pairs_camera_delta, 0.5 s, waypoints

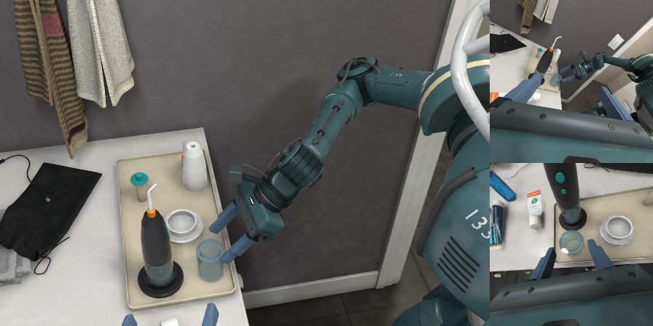R -41 144 1160, -66 66 36, -31 -68 67, 62. L -100 209 845, 15 -53 84, 94 -19 -29, 110. Base. Camera 1012, 1 -70 -71

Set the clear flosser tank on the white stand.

R: position x=-22 y=+25 z=+16 rotation rx=+0.0 ry=+0.3 rz=-0.3 | L: position x=+0 y=+0 z=+0 | base forward=+0 left=+0 turn_left=+0.0
